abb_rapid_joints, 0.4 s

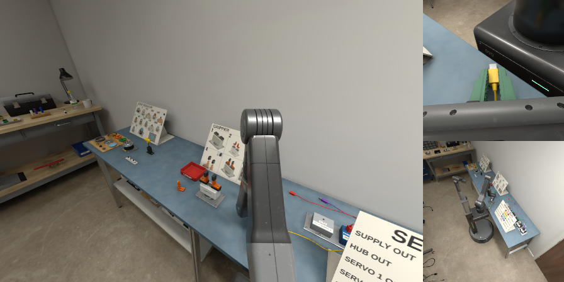R joints -35 53 118 -9 68 -1, 232 1 21, -61 -60 -51, -70 71 0, 15. Torso joints 468. Base. Camera -95 54 685, 71 50 -50, 58 -82 0
MoveAbsJ [-34.8,52.9,118.2,-9.1,67.9,-1.5], vmax, fine, tool0;
g_MoveTo 14.8;
Set_torso [468.4];
Set_base [0.0,0.0,0.0];

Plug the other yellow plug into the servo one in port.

MoveAbsJ [-32.9,42.6,113.2,-9.6,81.1,10.4], vmax, fine, tool0;
g_MoveTo 0.0;
